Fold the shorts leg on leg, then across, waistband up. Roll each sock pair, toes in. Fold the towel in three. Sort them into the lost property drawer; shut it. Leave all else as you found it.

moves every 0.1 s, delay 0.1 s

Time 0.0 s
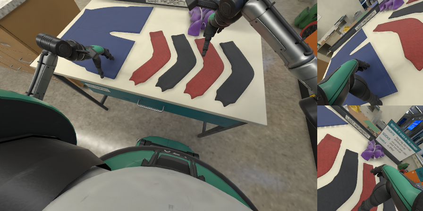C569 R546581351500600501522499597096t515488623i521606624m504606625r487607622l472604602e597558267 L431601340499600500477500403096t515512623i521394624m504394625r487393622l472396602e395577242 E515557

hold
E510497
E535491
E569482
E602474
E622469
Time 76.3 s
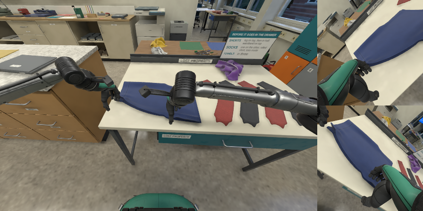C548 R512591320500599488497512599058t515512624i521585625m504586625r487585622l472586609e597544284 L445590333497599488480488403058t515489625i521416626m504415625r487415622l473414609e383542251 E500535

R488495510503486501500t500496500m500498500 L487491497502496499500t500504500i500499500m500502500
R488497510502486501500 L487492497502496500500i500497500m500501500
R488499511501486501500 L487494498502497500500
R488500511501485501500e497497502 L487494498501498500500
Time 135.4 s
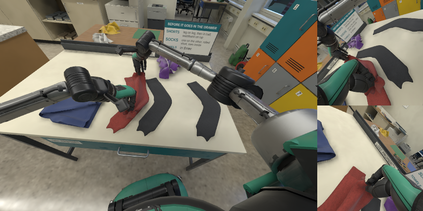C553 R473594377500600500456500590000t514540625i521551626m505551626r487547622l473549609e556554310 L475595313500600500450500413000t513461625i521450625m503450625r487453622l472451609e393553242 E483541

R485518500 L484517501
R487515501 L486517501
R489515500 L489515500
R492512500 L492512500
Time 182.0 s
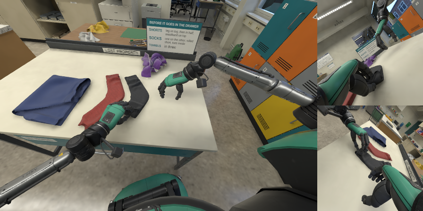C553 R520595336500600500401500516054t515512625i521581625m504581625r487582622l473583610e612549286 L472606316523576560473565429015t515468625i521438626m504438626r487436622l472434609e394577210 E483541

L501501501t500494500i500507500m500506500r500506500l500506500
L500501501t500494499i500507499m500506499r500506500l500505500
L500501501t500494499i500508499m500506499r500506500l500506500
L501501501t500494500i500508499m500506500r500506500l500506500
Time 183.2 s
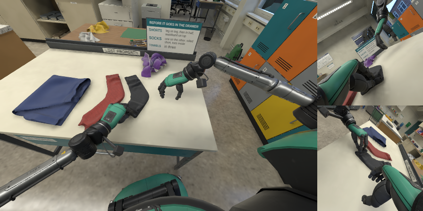C553 R520595336500600500401500516054t515512625i521581625m504581625r487582622l473583610e612549286 L472607317523576560472565429000t515461625i522447626m503452624r487452621l472451609e394577211 E483541

hold
hold
hold
Li496525488
L500501500497500501500
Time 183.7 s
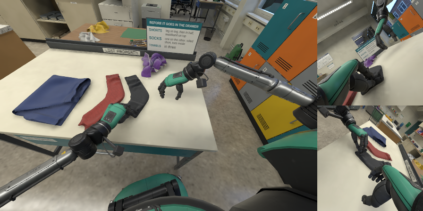C553 R520595336500600500401500516054t515512625i521581625m504581625r487582622l473583610e612549286 L472607317523576560472565429000t516461625i522447626m507452624r487453621l472451609e394578211 E483541

L500500501495500502500
L500498501493500503500
L500496502491500504500
L500493503488500505500
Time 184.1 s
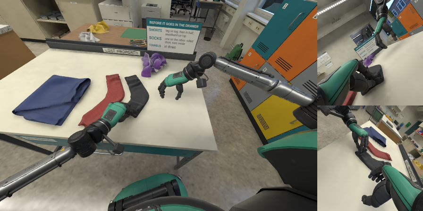C553 R520595336500600500401500516054t515512625i521581625m504581625r487582622l473583610e612549286 L472606317521581555471559425000t516461625i522447626m507452624r487453621l472451609e392573216 E483541

L501492503487500505500
L502492503486500506500
L502492504486500506500
L501492505486500506500
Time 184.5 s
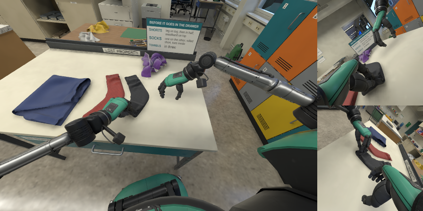C553 R520595336500600500401500516054t515512625i521581625m504581625r487582622l473583610e612549286 L473604318515591539468542415000t516461625i522447626m507452624r487453621l472451609e391566227 E483541

L502493505487500505500
L502493505487500506500
L503493505486500506500e507485527
L503493506486500506500e509485527
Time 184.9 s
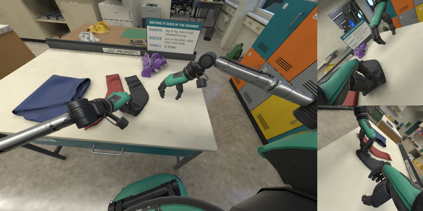C553 R520595336500600500401500516054t515512625i521581625m504581625r487582622l473583610e612549286 L473601320508598521465522409000t516460625i522447626m507452624r487453621l472451609e393560237 E483541

L503494506487500505500e511487525
L503495506487500505500
L502497507487500506500
L502497507487500506500
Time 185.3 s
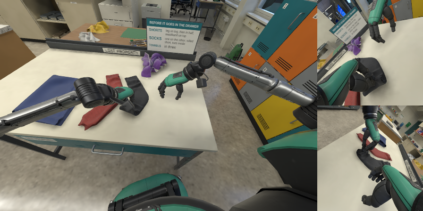C553 R520595336500600500401500516054t515512625i521581625m504581625r487582622l473583610e612549286 L474600321501600501464501407000t515460625i522447626m507452624r487453621l472451609e397556248 E483541

L503497508487500506500
L504497508487500505500
L504498508487500506500
L504498508487500506500
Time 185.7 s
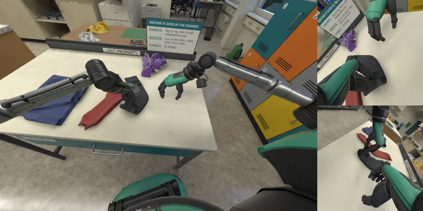C553 R520595336500600500401500516054t515512625i521581625m504581625r487582622l473583610e612549286 L475599324494598482465481408000t515460625i522447626m507452624r487453621l472451609e405552257 E483541

L504499509487500506500
L503499510487500505500
L503500510487500505500
L504501510487500506500t505460478
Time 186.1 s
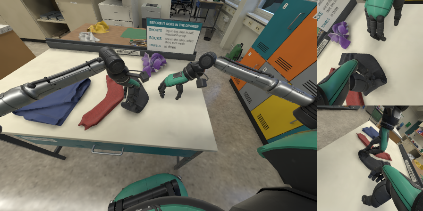C553 R520595336500600500401500516054t515512625i521581625m504581625r487582622l473583610e612549286 L476599326487593466467463413000t515460625i522447626m507452624r487453621l472451609e412550263 E483541

L505503509487500506500
L505505510487500506500
L504506511488500506500
L504506510489500505500
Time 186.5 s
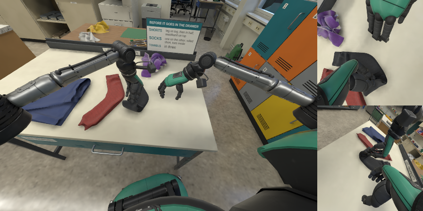C553 R520595336500600500401500516054t515512625i521581625m504581625r487582622l473583610e612549286 L477600330480582446471442424000t515460625i522447626m507452624r487453621l472451609e429547273 E483541

L503506508490500504500
L502505506493500504500
L502503505495500503500e522492505
L501501503e512493503
